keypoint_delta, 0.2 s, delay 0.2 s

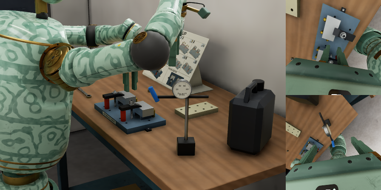R 88 383 1332, -1 100 0, -14 0 -99, 110. L -49 591 1643, 0 100 -1, -81 0 -59, 23. Base. Camera 716, 0 35 94, 100 1 0

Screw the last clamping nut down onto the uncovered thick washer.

R500500500 L502490588500499476500500522 B500500500
